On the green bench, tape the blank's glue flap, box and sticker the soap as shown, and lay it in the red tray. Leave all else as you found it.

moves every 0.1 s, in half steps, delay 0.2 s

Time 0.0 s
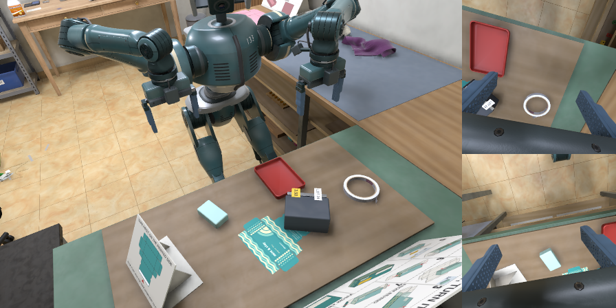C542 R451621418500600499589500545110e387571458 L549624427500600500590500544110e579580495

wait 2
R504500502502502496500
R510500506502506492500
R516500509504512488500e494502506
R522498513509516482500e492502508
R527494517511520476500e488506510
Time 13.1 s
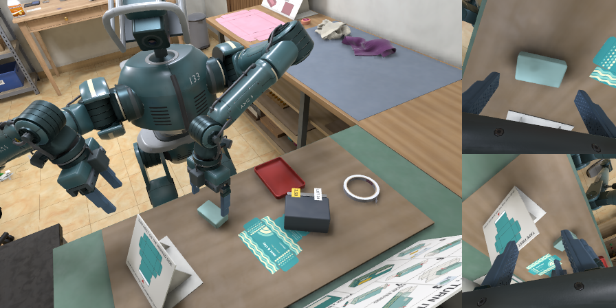C542 R424624356526597502492500600061e346605374 L470660377492599492570500429105e528578427

L500536500e486514486
L502532500
L500520500
hold
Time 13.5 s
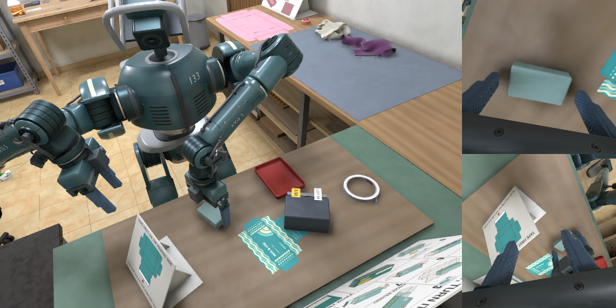C542 R424624356526597502492500600061e346605374 L470669377500600500570500429105e522582421

hold
L500500500
L500500500500500500469
hold
hold
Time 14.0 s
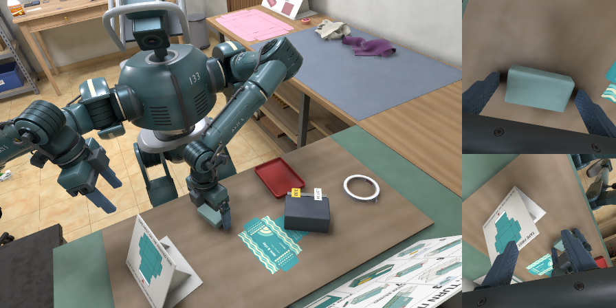C542 R424624356526597502492500600061e346605374 L470672377500600500570500429105e522583421

hold
hold
hold
hold
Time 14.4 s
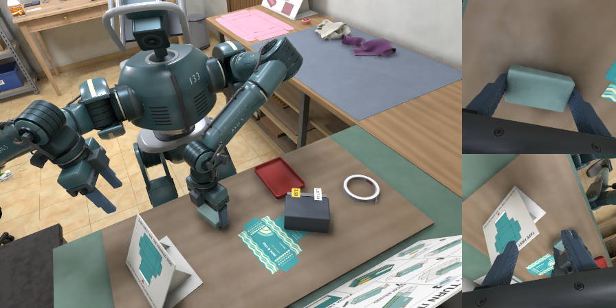C542 R424624356526597502492500600061e346605374 L470672377500600500570500429080e522583420

L500500500500500500493
L500500500500500500504
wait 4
L499488484500502500500
L495478464500504500500
L490482436500506500500
L489494414500508500500e455536466
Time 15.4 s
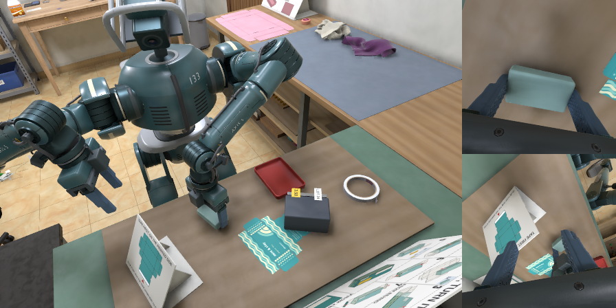C542 R424624356526597502492500600061e346605374 L470670374500600500570500428079e521584420

L487500402500510500500
L487500403498510500500
L489506424498508500500
L494512448
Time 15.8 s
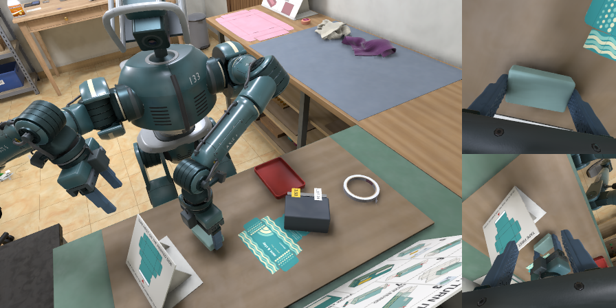C542 R424624356525597502492500600061e346605374 L467669356500600501565501424079e513591414

L497516474498502498500
L500514490
L500508498
hold
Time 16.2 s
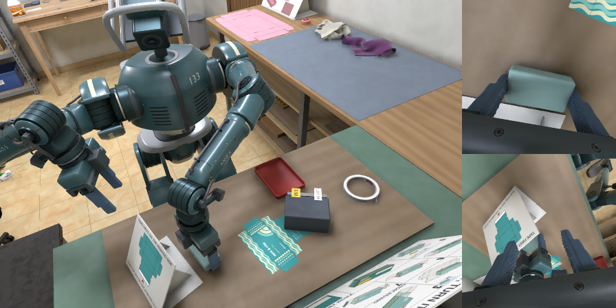C542 R424624356526597502492500600061e346605374 L466672347500600501563500422079e504600410

hold
L500502500500500500523
hold
hold
hold
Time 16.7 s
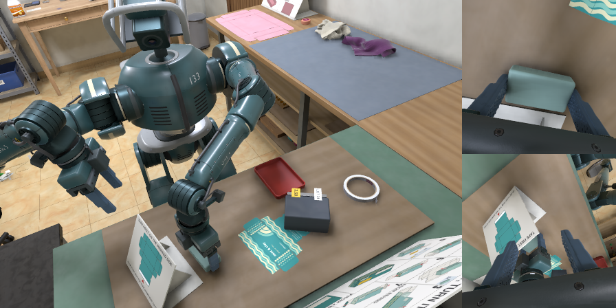C542 R424624356526597502492500600061e346605374 L466672347500600500563500422081e504600409

hold
hold
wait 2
L500490500
L500474500
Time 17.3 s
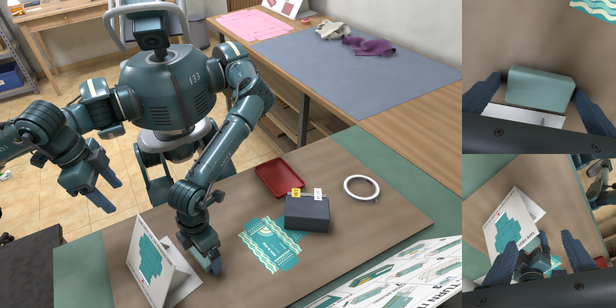C542 R424624356526597502492500600061e346605374 L466672347500600500563500422102e504601409

R514506500 L512458504500504500500e508470508
R538514499500496500500 L532450511500512500500
R564526496500494502500 L553458518500520500500
R586534495500492502500 L567472524500526500500
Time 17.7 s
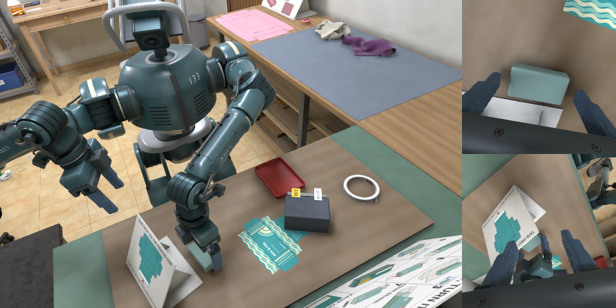C542 R426625356526597502491500600061e347605373 L468666347500600500561500421102e505597410

R598540495500492502500 L575480527500528500500
R600540496498492500500 L579482527500528500500e567480532
R600540496498492500500e585500471 L579482527502528500500e561480534
R602540496500492500500e589500477 L577484529502530500500e559486534
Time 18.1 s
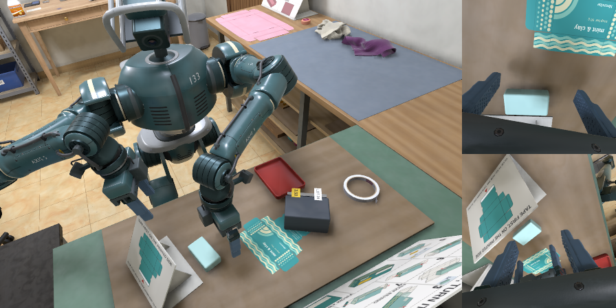C542 R444632355524597504485500599061e360605366 L482660352500600500545500411102e518591415

R602540496500492502500 L577484529500530500500e559490536
R602540496498490502500 L577484527500530500500e557494538
R602538496498490500500 L577482527500528498500e553496538
R602542496498492500500 L579484527502528498500e549498540
